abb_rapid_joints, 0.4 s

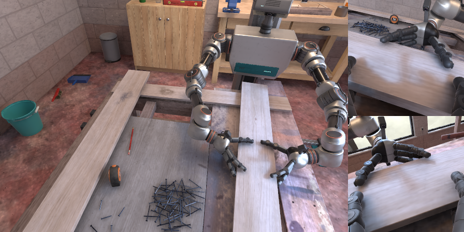R joints 76 16 -62 42 134 -61 22, 801 -37 45, 18 96 -23, 97 -21 -13, 126, tips 0 -80 142, 23 78 145, 0 110 122, -23 78 145. L joints 76 17 -61 43 134 -62 21, 799 50 44, 18 -96 -22, -97 -20 11, 126, tips 0 86 139, 23 -83 141, 0 -108 124, -23 -85 140. Torso joints 444. Base. Camera 1408 -188 765, -71 -20 -67, -27 96 0
T_ROB_R: MoveAbsJ [76.4,16.1,-62.1,42.2,134.4,-60.5,22.2], vmax, fine, tool0;
T_ROB_R: g_MoveTo 126.1;
T_ROB_R: Set_thumb [0.0,-80.2,142.5];
T_ROB_R: Set_index [23.0,78.1,144.6];
T_ROB_R: Set_middle [0.0,109.6,122.0];
T_ROB_R: Set_ring [-23.0,78.1,144.6];
T_ROB_L: MoveAbsJ [75.7,17.3,-60.9,42.5,134.5,-61.8,20.5], vmax, fine, tool0;
T_ROB_L: g_MoveTo 126.1;
T_ROB_L: Set_thumb [0.0,85.6,138.6];
T_ROB_L: Set_index [23.0,-83.4,140.8];
T_ROB_L: Set_middle [0.0,-107.7,123.9];
T_ROB_L: Set_ring [-23.0,-84.5,139.9];
Set_torso [444.3];
Set_base [0.0,0.0,0.0];

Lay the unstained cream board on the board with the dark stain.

T_ROB_R: MoveAbsJ [77.9,11.7,-59.7,33.7,134.1,-68.1,18.4], vmax, fine, tool0;
T_ROB_R: g_MoveTo 116.3;
T_ROB_R: Set_thumb [0.0,-48.8,151.2];
T_ROB_R: Set_index [23.0,62.6,149.5];
T_ROB_R: Set_middle [0.0,83.4,140.1];
T_ROB_R: Set_ring [-23.0,62.6,149.5];
T_ROB_L: MoveAbsJ [76.8,14.0,-59.2,36.4,134.3,-67.5,17.6], vmax, fine, tool0;
T_ROB_L: Set_thumb [0.0,58.0,148.8];
T_ROB_L: Set_index [23.0,-69.5,146.9];
T_ROB_L: Set_middle [0.0,-86.2,138.9];
T_ROB_L: Set_ring [-23.0,-69.8,146.6];
